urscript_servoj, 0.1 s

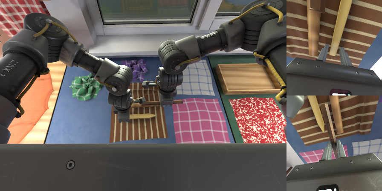R joints 85 11 -114 112 -68 -13 96, 404 -92 864, 0 0 -100, 100 5 0, 17. L joints 80 6 -124 111 -60 -21 106, 356 84 801, 0 0 -100, -100 -5 0, 36. Torso joints 798. Base. Head 0 62. Camera 115 0 1474, 47 0 -88, 0 -100 0
servoj([1.4849, 0.1932, -1.9865, 1.9465, -1.1933, -0.2345, 1.6732]) # right
rq_move(216) # right
servoj([1.3972, 0.0972, -2.1639, 1.9396, -1.0476, -0.3751, 1.8444]) # left
rq_move(171) # left
set_torso([0.798])
set_base([0.000, 0.000, 0.0000])
set_head([-0.0015, 1.0812])

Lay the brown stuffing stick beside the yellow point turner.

servoj([1.4846, 0.1926, -1.9868, 1.9457, -1.1932, -0.2346, 1.6730]) # right
rq_move(223) # right
servoj([1.4284, 0.0995, -2.1562, 1.9786, -1.0595, -0.3613, 1.8769]) # left
rq_move(164) # left
set_base([0.000, 0.000, 0.0003])
set_head([-0.0042, 1.0815])
